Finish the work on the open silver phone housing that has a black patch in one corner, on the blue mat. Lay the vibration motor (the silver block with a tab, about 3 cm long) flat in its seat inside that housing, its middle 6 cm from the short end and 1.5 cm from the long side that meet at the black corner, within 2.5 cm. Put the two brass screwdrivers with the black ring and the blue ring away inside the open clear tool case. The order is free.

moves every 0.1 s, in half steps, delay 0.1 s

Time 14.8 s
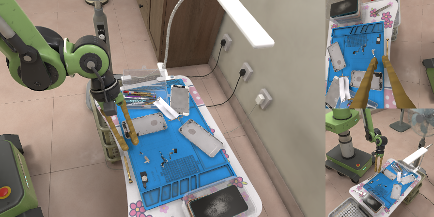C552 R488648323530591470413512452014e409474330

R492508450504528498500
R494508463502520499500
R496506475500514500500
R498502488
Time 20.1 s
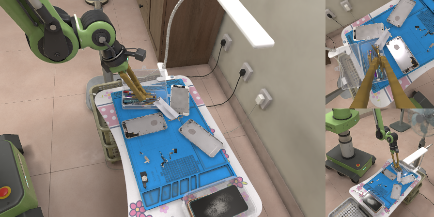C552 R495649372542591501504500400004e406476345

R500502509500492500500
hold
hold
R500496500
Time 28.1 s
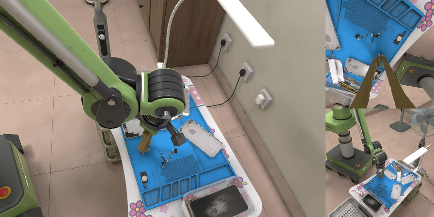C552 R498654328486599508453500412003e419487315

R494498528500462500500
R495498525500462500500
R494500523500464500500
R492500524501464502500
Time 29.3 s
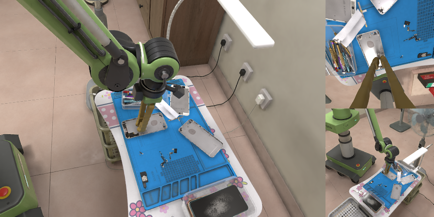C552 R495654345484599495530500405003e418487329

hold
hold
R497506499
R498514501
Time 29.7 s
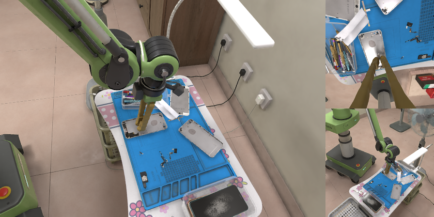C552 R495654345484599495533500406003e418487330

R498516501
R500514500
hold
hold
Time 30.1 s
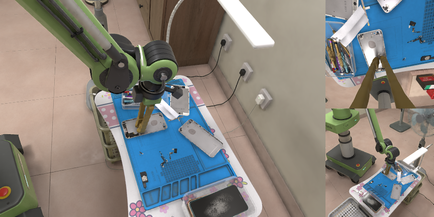C552 R495658345484599495533500406003e419490330

R497498499
hold
hold
hold
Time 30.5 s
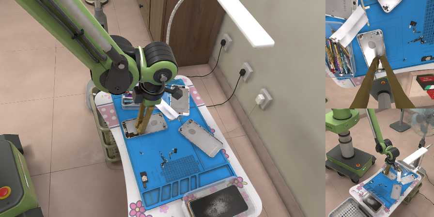C552 R494658345484599495533500406003e419490330

R499498498500500500510
R499498498500500500506
hold
R500498500
R500486500
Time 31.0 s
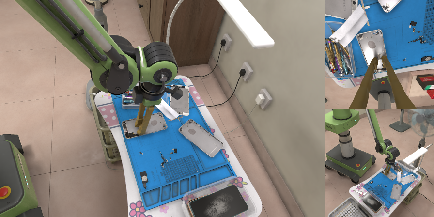C552 R494658345484599495533500406012e419490330

R500468500
R495442498500500500528
R487420496
R478412493
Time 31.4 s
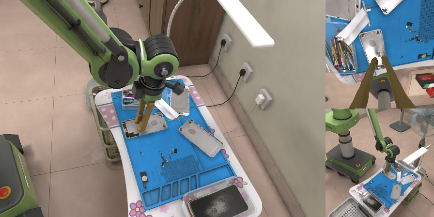C552 R494652345484599495533500406012e417485330

R476422492
R479440495
R482458496
R489474497
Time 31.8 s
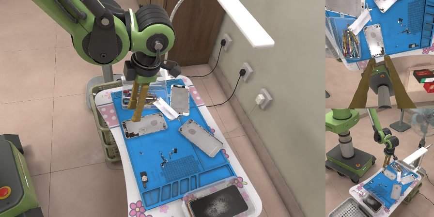C552 R490635344484599495533500406033e408472328

hold
hold
hold
hold
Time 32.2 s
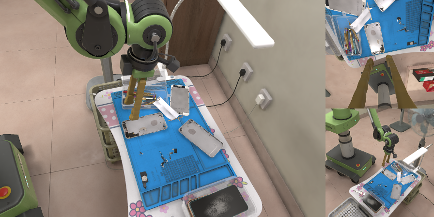C552 R488632344484599495533500406040e406469327

hold
hold
hold
hold
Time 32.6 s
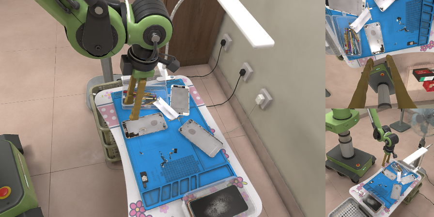C552 R488632344484599495533500406040e406469327

hold
hold
hold
hold
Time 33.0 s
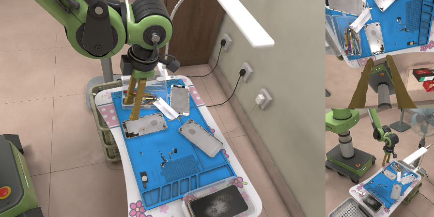C552 R488632344484599495533500406040e406469327

done
